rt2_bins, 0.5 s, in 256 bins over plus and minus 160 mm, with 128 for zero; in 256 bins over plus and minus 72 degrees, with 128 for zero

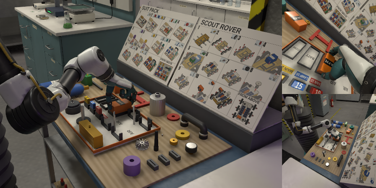R 385 -438 34, 0 -1 -100, 76 -65 0, 69, tips 15 5 125, 23 89 126, 6 89 125, -10 43 56, -22 42 51. Base. Camera -560 -800 535, 87 26 -42, 28 -96 0

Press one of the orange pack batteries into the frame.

0 128 128 129 128 128 128 68 127 95 133 129 145 129 129 145 131 128 128 128 128 128 128 128 128 128
